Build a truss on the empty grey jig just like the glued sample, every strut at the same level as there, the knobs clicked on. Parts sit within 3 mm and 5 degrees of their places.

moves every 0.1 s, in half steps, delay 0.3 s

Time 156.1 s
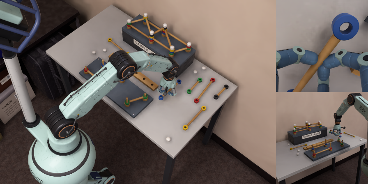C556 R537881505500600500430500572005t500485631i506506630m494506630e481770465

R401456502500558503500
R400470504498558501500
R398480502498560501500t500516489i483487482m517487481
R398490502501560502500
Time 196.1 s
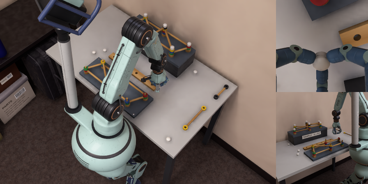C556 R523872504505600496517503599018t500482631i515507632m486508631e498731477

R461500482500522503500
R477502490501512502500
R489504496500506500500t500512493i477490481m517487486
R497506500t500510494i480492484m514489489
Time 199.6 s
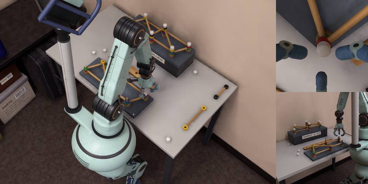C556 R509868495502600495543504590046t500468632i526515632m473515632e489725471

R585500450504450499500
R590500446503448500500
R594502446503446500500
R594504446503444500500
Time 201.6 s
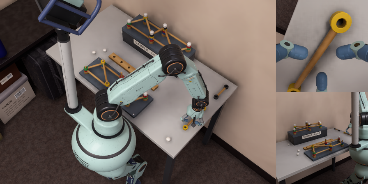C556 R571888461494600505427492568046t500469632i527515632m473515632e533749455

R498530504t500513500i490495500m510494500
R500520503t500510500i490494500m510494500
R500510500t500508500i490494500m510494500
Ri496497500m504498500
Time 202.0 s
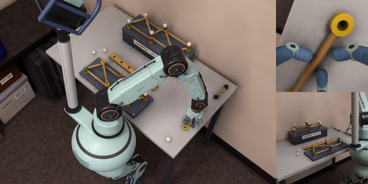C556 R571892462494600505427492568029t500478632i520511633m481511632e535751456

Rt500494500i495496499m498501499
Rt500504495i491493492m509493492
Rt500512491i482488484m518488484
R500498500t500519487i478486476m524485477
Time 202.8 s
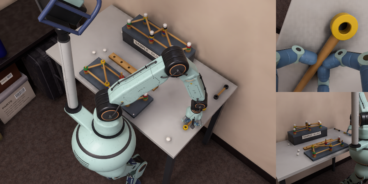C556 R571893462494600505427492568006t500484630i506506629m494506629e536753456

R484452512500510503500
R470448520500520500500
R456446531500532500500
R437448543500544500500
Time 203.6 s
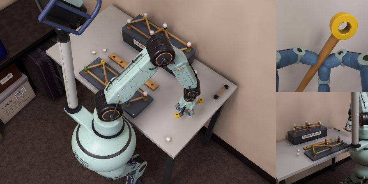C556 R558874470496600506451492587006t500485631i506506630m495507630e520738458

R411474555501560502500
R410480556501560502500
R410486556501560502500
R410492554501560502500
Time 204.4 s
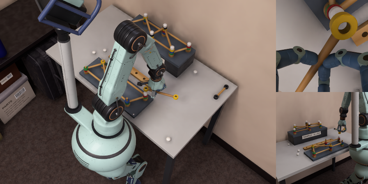C556 R519864493503600506539493592005t500485631i506506630m495507630e491723463

R412500547502556503500
R410502546502558503500
R408502545501558502500
R419502539501550502500t500516489
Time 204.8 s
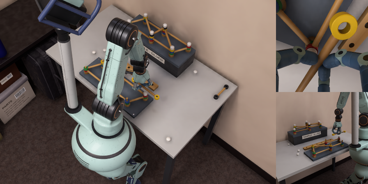C556 R500864503506600504574492567005t500485631i506506630m495507630e483722467

R436502531501538502500
R456504521501528502500
R473504513501518502500
R485506507500508503500
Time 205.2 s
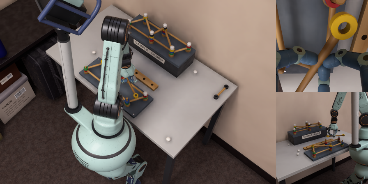C556 R482864511508600502594492532005t500485631i506506630m495507630e476723472

R494510502
hold
R500504500
hold
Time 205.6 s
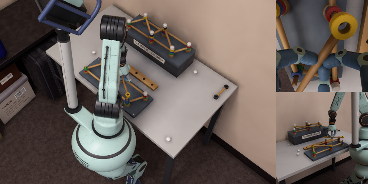C556 R476865514508600501597492521005t500485631i506506630m495507630e474724475

hold
R500504500498506497500
R501510502495512494500
R501516502496508495500
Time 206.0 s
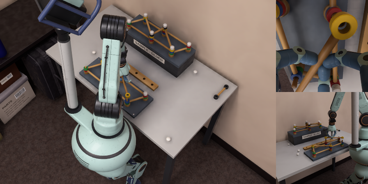C556 R476865514507600501597493521005t500485631i506506630m495507630e474724476

R500520500
R500522500
R500524500
R500528500
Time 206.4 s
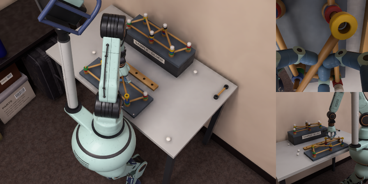C556 R477868514510599498598490516005t500485631i506506630m495507630e473726480

R500530500
R500524500
R500514500
R500508500
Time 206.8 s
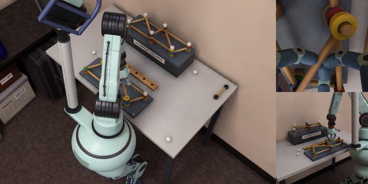C556 R477874514511599498598490516005t500485631i506506630m495507630e474729485

hold
hold
R500498500t500513492i485490485m514489485
Rt500504498i494496496m505496496
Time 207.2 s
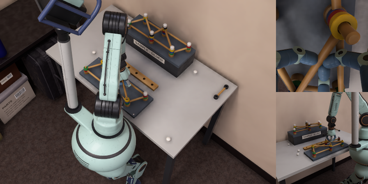C556 R477877514511599498598490516005t500485631i506506630m495507630e474731489

R500498500t500499500i501500500m499500500
R500496500t500497500i503501500m497501500
R500490500499500498500t500495499i504502500m496502500
R503480500t500484501i519509501m483508502
R509470498500496500500m482508502
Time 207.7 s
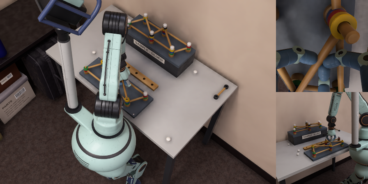C556 R477877514511599498598490516007t500484632i507507631m494507630e474731489

R518466497500492503500t500491501m484506502
R535476493498486501500i507503501
R554492489500476500500t500501501
R575500486501468502500t500501500
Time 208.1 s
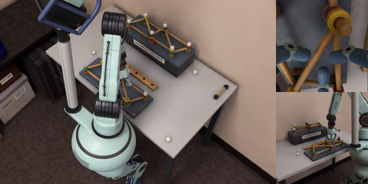C556 R477872514511599498598489518034t500471632i520513632m482513632e474729485

R589500485500462503500
R601498484498456501500
R606498484500454500500
R606498484500452500500
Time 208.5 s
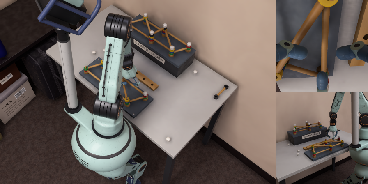C556 R489870512509600500594491534045t500469633i526516632m474515632e480726479

R607498486500452500500
R607500489498452501500
R607500492497452500500
R608500493497452500500
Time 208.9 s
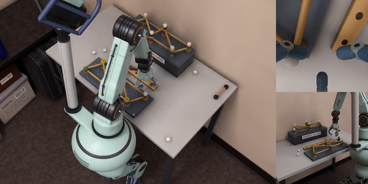C556 R511869509506600503577493564045t500469632i527516633m474515632e490728476

R608500493497454500500
R608500493499454498500
R606500497499454498500
R607500499497452500500
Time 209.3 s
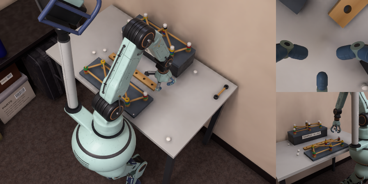C556 R535869507503600504549495587045t500469632i527516633m474515632e501732475

R607500499497452500500
R608502500497452500500
R607502502497454500500
R606500504499454498500
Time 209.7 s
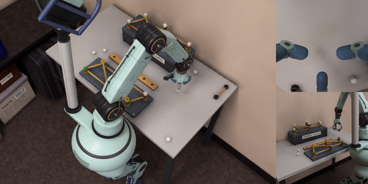C556 R559869507501600504516496599045t500469632i527516633m474515632e513739474

R606500507498454497500
R607506509498454497500
R607516509499454498500
R604528508499454498500
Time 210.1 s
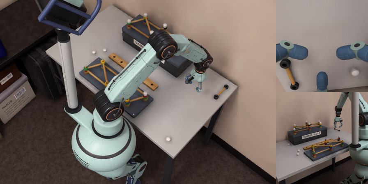C556 R582869508499600503480497598045t500469632i527516633m474515632e525750475

R596538510498458497500
R581550511499466496500
R563556510500474497500
R543552507500482497500
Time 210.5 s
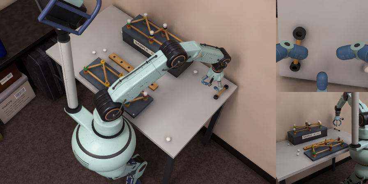C556 R606873510498600501447498585045t500469632i527516633m474515632e538768477

R526542505500488497500
R512528503
R504516502
hold
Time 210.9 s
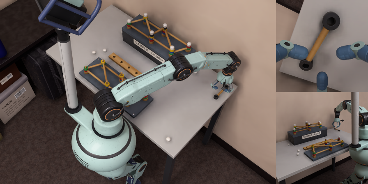C556 R620884512499600500430499571045t500469632i527516633m474515632e547792478

R498502501
hold
R500500500
R500502500t500504500i495497500m505497500
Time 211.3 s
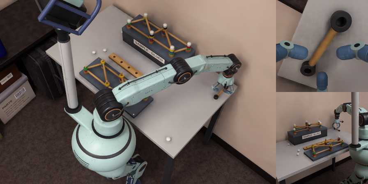C556 R622888512499600500428500570045t500469632i527516633m474515632e548797478

R500516500t500510500i490494500m510494500
R499530498t500512500i490494500m510494500
R499530498498500501500t500511500i490494500m510494500
R500522500t500509500i490494500m510494500
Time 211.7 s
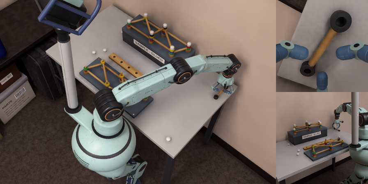C556 R622888513500600500428500570041t500471632i525515633m476514633e547797478

R500510500t500508500i496497500m504497500
Rt500496500i495497500m505497500
R498504501t500501498i495496496m505496496
Rt500508492i485490487m515490487
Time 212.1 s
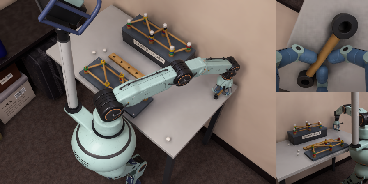C556 R622894512499600499428500570015t500484633i513508633m487508633e548802478

R500502500t500518487i479487479m521487479
R500496500t500519486i480487479m520487479
R500490500t500519488m519487481
R499480498i482487481
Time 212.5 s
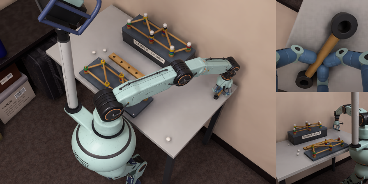C556 R621894513499600499428500570007t500483631i507506629m494505629e548802478

R494472499
R484458502m519486480
R470450503
R452444504500502500500
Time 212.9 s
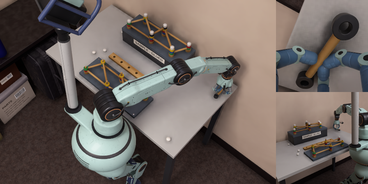C556 R621891512499600499428500570005t500485631i506506630m494506630e548800478

R436444506
R420444508501502502500
R408450508
R403456508498504501500
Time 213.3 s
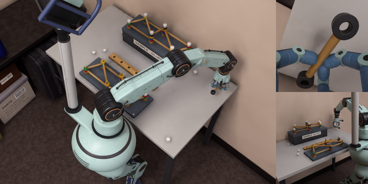C556 R613880513500600500429500570005t500485631i506506630m494506630e544783479

R399460509
R396468509500502503500
R396474509500504503500
R396478509t500517489i482487482m518487480
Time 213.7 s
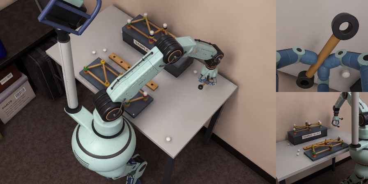C556 R592869514500600500430500572005t500485631i506506630m494506630e532760479

R394484510498502501500
R394490510501504502500
R397494510501504502500
R396496509
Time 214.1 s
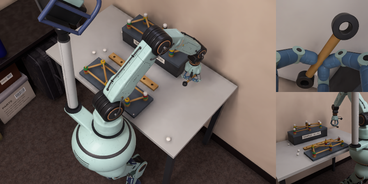C556 R569864515500600500432500573005t500485631i506506630m494506630e518745478

R396500509500502503500
R399500509500504503500t500516489i483488483m517487481
R399500509498504501500
R396500509
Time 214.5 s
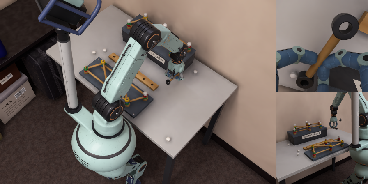C556 R546863517500600500434500575005t500485631i506506630m494506630e506735477

R396500509501502502500i484488483
R396500509501504502500
R396500509500504503500
R399500509
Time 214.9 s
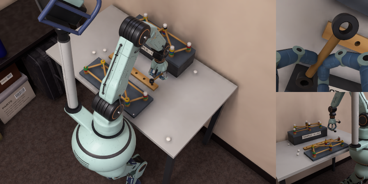C556 R523863518501600499435501576005t500485631i506506630m494506630e495730477

R399500509500502503500
R396500509501504502500
R396500509501504502500
R399500509
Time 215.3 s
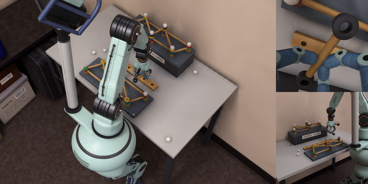C556 R501863520500600499437501578005t500485631i506506630m494506630e485727476

R403500511500502503500
R419500509500502503500
R432500507500502503500
R448504504
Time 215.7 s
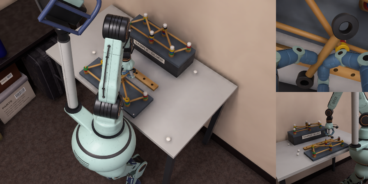C556 R478863521501600500439501579005t500485631i506506630m494506630e477725477

R464508505501502502500
R480512503
R491516502i483489484m517486480
hold
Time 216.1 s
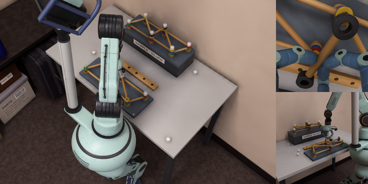C556 R464863522501600499440501580005t500485631i506506630m494506630e471725479

R500504500
R500500500
hold
hold
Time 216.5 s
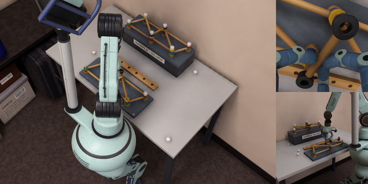C556 R462866522500600500441500581005t500485631i506506630m494506630e470726481

hold
R500504500499498498500
R501510502
R501516502497498500500
R500520500
R500524500500500500500
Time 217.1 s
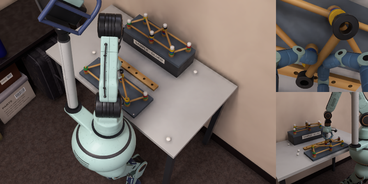C556 R462866522500600499440501580005t500485631i506506630m494506630e470726482

R500526500
R500520500
R500514500t500515490m517486479
R500508500
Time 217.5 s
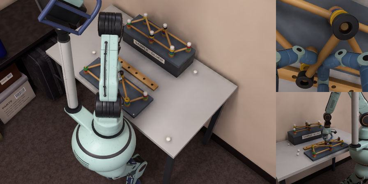C556 R463870522501600498440502580005t500485631i506506630m494506630e470729486

hold
hold
Rt500512493i487492489m514489485
R500498500t500504498i495497497m505496496
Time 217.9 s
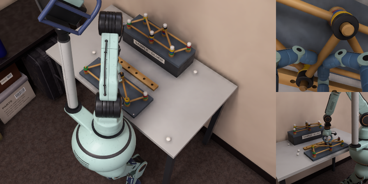C556 R463874522501600498440502580005t500485631i506506630m494506630e470731490

Rt500499500i501500500m499500500
R500498500t500497500i503501500m497501500
R500496500t500495499i505502500m496502500
R500492500t500484500i517508501m481510500
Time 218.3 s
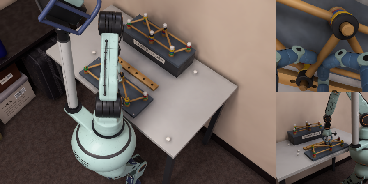C556 R463873522501600498440502580006t500484632i506506630m494506631e470731489

R500482500t500483502i519509502m479510501
R502472499t500491501i515507502m484507502
R509466498i508503501
R520466500t500503500m499500501
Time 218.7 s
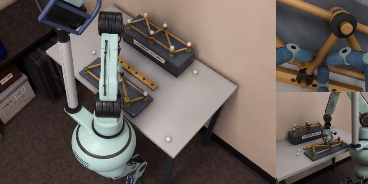C556 R463872522501600498440502580027t500473632i515511631m484511631e470730488

R541470501500498500500t500502499
R563474500
R584478501500498500500
R598484503500496500500
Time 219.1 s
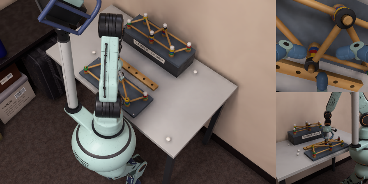C556 R466865522501600499439501580046t500468633i526515632m473516633e471726482

R605490506499494498500
R608496506499496498500
R608498510500496497500
R608500510500496497500
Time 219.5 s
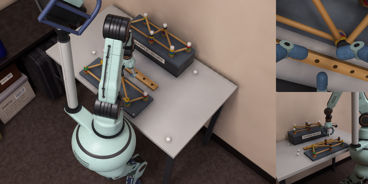C556 R485860523499600499437501578045t500469632i526515632m474515633e477725477

R610502512500496497500
R609502515499496498500
R609500518499494498500
R607500519
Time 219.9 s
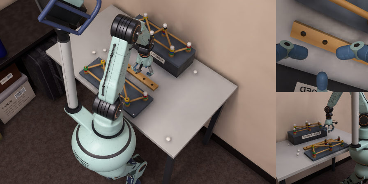C556 R508860525499600499435500576045t500469632i526515632m474515633e486727478

R604502521502496499500
R608502523502494499500
R608500526
R606500527500496497500
